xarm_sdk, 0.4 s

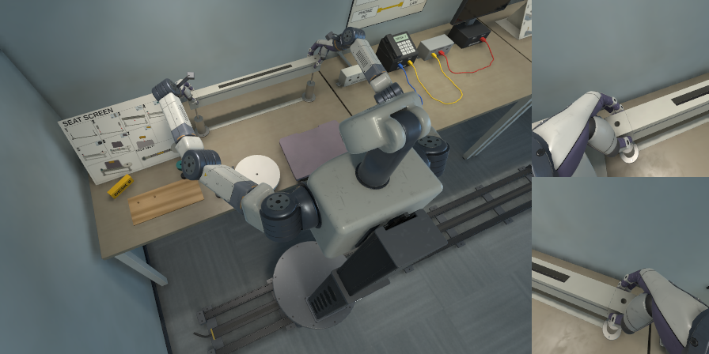R 785 -284 1007, 0 44 -90, 100 0 -1, 36, tips 15 20 124, 24 71 125, 7 72 125, -10 43 56, -22 42 51. L 788 282 1006, 0 -44 -90, -100 0 0, 36, tips 15 -20 124, 24 -71 125, 7 -71 125, -10 -43 56, -22 -41 51. Base. Camera -175 379 1962, 45 -20 -87, -40 -92 1
right.set_servo_cartesian([785.1, -284.3, 1007.4, -179.7, -26.2, 89.6])
right.set_gripper_position(320)
right.move_thumb(15.0, 20.3, 124.2)
right.move_index(23.8, 71.4, 125.2)
right.move_middle(6.5, 71.6, 125.1)
right.move_ring(-10.0, 43.1, 55.8)
right.move_little(-21.9, 41.5, 50.6)
left.set_servo_cartesian([788.4, 281.9, 1005.7, 179.8, -26.3, -90.1])
left.set_gripper_position(320)
left.move_thumb(14.9, -20.2, 124.2)
left.move_index(24.3, -71.2, 125.4)
left.move_middle(6.8, -71.4, 125.3)
left.move_ring(-10.0, -43.2, 55.5)
left.move_little(-21.7, -41.4, 50.9)
base.move(0.0, 0.0, 0.0)

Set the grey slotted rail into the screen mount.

right.set_servo_cartesian([784.0, -284.4, 999.8, -179.7, -26.2, 89.7])
right.set_gripper_position(187)
right.move_thumb(18.0, 48.9, 115.9)
right.move_index(21.6, 56.4, 122.0)
right.move_middle(5.9, 57.6, 120.5)
right.move_ring(-10.3, 42.5, 56.0)
right.move_little(-21.6, 41.5, 50.5)
left.set_servo_cartesian([787.7, 282.2, 996.9, 180.1, -26.3, -90.4])
left.set_gripper_position(187)
left.move_thumb(18.0, -50.5, 115.1)
left.move_index(22.4, -56.3, 121.6)
left.move_middle(6.0, -56.4, 120.2)
left.move_ring(-10.1, -43.5, 55.3)
left.move_little(-21.3, -41.4, 50.9)
base.move(0.0, 0.1, 0.0)
